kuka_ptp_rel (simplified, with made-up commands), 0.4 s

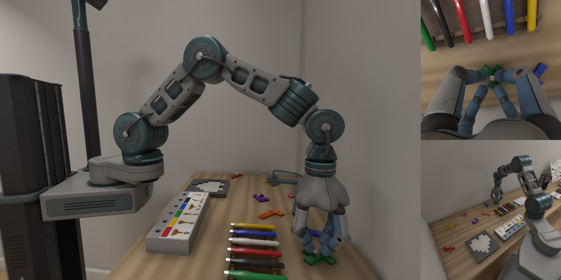R joints 42 -14 43 86 0 51 -44, 581 -321 46, 0 0 -100, 96 27 1, 25, tips 0 -22 157, 22 0 157, 0 22 157, -22 0 158. Torso joints 579. Base. Camera 291 -711 340, 14 98 -13, 99 -14 -3

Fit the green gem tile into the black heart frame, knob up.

PTP_REL {A1 0.11, A2 -0.39, A3 0.72, A4 0.02, A5 -0.03, A6 -0.70, A7 -1.99}
GRIP(24.2)
